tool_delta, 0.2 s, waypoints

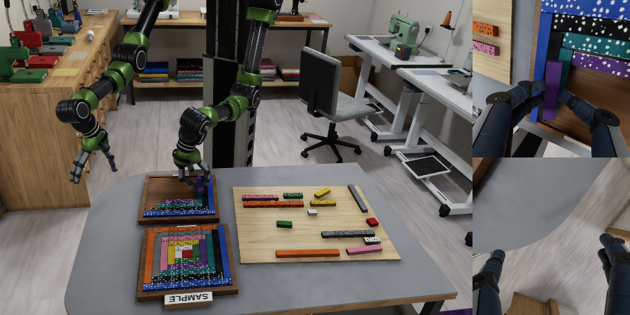R -445 732 1062, -7 98 -19, -62 -19 -76, 126, tips 0 -75 146, 12 74 147, -12 74 147. L -96 760 1068, 33 94 6, -92 34 -18, 15, tips 0 17 145, 12 -16 147, -12 -16 146. Base. Camera 828, 2 52 85, 100 -4 0

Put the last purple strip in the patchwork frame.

R500500500 L490527493501503509485t500493498i500507498m500506499 B500500500
